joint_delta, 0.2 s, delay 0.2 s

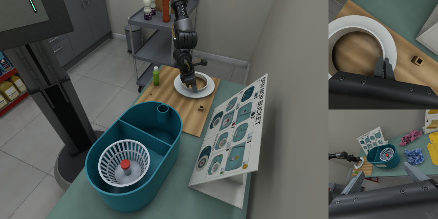R joints 73 65 -43 144 -62 0 -44, 442 -199 460, 47 69 -55, 66 -69 -30, 110. L joints 76 68 -124 93 -36 -30 -18, 430 596 42, 24 30 -92, 78 -63 0, 4. Torso joints 916. Base. Camera 931 16 705, -54 41 -74, 60 80 0

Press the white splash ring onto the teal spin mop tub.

R500501501501501500500500 L518512506518474496504496 B500500500
